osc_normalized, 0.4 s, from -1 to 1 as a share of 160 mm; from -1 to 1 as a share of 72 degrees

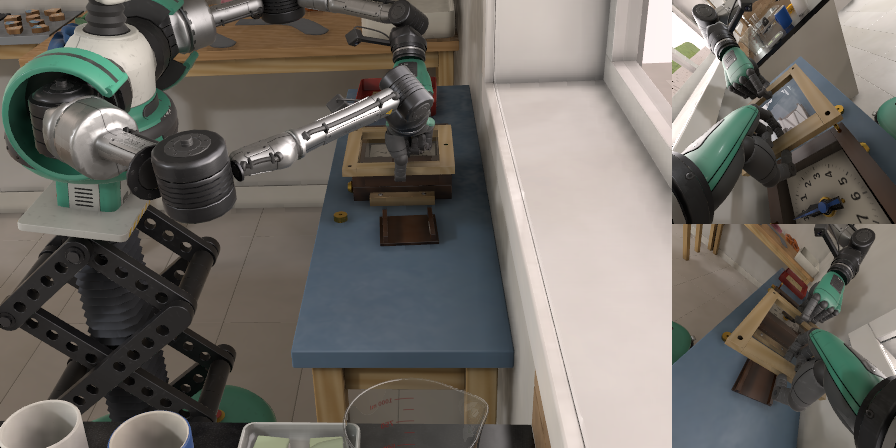R 537 -83 975, 0 12 -99, 0 99 12, 10, tips 17 28 107, 18 63 109, 6 45 63, -10 42 56, -22 41 51. L 538 74 975, 0 -11 -99, 1 99 -11, 10, tips 17 -28 107, 18 -63 109, 7 -45 62, -10 -43 56, -22 -42 50. Base. Camera 570 -1342 1552, -10 88 -47, 99 8 -7

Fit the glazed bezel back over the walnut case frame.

[0.000, 0.002, 0.000, 0.000, 0.000, 0.000, 1.00, 0.000, 0.000, 0.000, 0.000, 0.000, 0.000, 0.000, 0.000, 0.000, 0.000, 0.000, 0.000, 0.000, 0.000, 0.000, 0.000, 0.002, 0.000, 0.000, 0.000, 0.000, 1.00, 0.000, 0.000, 0.000, 0.000, 0.000, 0.000, 0.000, 0.000, 0.000, 0.000, 0.000, 0.000, 0.000, 0.000, 0.000, 0.005, 0.618, -0.001]
